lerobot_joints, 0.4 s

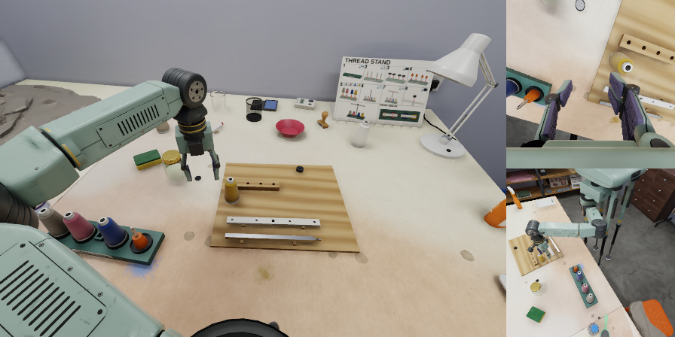R joints -60 106 84 103 73 93 -49, 712 61 913, 0 0 -100, 10 -99 0, 62. Torso joints 612. Base. Camera 238 -12 1348, 73 -11 -67, -15 -99 0
{"j1.pos": -60.4, "j2.pos": 105.9, "j3.pos": 83.7, "j4.pos": 102.6, "j5.pos": 73.4, "j6.pos": 92.6, "j7.pos": -49.2, "grip.pos": 51, "t1.pos": 612.0, "forward.pos": 0.0, "left.pos": 0.0, "turn_left.pos": 0.0}

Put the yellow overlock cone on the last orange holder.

{"j1.pos": -49.5, "j2.pos": 105.0, "j3.pos": 86.3, "j4.pos": 98.8, "j5.pos": 74.9, "j6.pos": 91.1, "j7.pos": -55.7, "grip.pos": 51, "t1.pos": 610.9, "forward.pos": 0.0, "left.pos": 0.0, "turn_left.pos": 0.0}
